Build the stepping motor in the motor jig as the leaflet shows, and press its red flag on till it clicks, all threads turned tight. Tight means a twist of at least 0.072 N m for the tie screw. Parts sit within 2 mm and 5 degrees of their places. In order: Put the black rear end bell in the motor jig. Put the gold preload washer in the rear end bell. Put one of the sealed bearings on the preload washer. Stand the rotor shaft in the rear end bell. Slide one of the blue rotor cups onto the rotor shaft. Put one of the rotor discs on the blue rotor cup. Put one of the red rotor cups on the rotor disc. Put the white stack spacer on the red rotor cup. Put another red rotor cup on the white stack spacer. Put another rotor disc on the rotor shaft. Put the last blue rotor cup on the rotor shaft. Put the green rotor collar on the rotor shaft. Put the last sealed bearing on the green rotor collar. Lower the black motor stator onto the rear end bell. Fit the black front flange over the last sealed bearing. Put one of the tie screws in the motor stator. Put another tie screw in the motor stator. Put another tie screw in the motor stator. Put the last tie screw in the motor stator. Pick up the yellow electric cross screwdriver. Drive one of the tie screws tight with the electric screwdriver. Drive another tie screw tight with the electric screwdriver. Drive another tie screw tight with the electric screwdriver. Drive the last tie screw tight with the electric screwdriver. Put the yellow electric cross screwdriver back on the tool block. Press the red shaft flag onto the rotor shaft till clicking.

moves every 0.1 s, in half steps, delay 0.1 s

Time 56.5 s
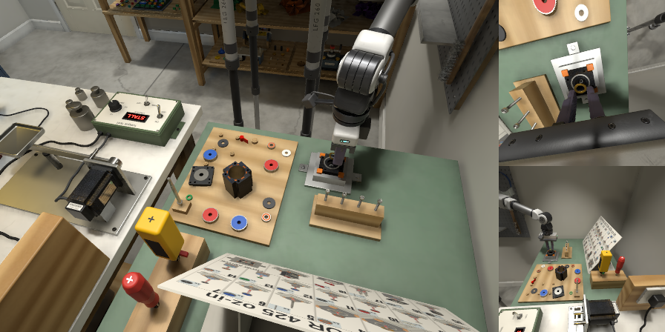C551 R543637360500600500529500596020e584554437

hold
hold
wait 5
R499508502
R499516502
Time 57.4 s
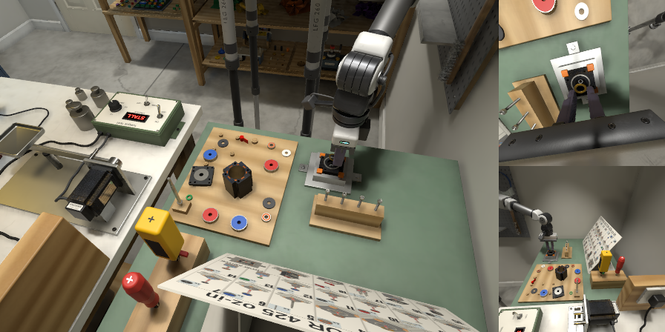C551 R543638360500600500529500596020e584554437

R499520502
R500516500
hold
hold
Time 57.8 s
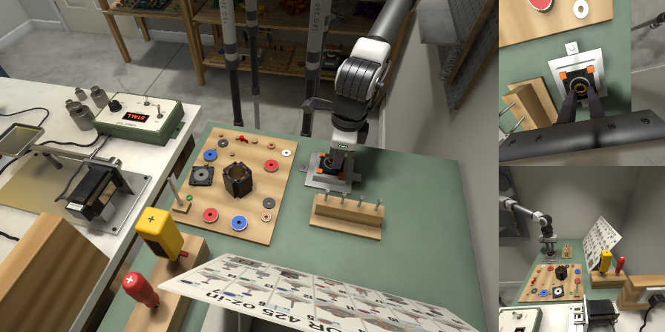C551 R543641360500600500529500596020e584556437

hold
R500500500500500500507
hold
hold
hold
